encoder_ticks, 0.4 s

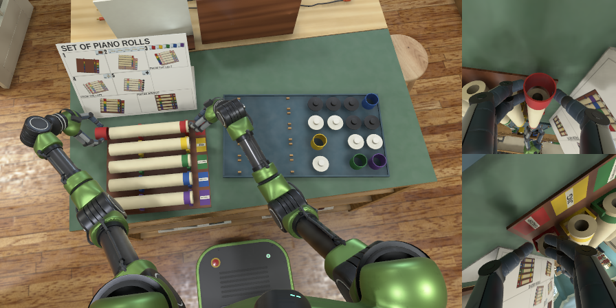R joints -23 28 77 1 -65 -114, 653 122 45, 2 67 -74, -87 38 32, 17, tips 0 -18 145, 12 17 147, -12 16 147. L joints 36 44 51 44 -79 152, 652 475 49, -6 -51 -86, 100 -2 -5, 42, tips 0 30 145, 12 -29 146, -12 -28 146. Torso joints 608. Base. Camera 159 47 1194, 30 -3 -95, -12 -99 0
1782,2364,2921,2064,1310,755,17,0,-18,145,12,17,147,-12,16,147,2456,2546,2628,2547,1148,3782,42,0,30,145,12,-29,146,-12,-28,146,608,0,0,2048

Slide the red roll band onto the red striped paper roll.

1782,2364,2921,2064,1310,755,17,0,-17,146,12,17,147,-12,17,147,2440,2516,2701,2504,1143,3803,27,0,20,143,12,-20,144,-12,-22,145,608,0,0,2048
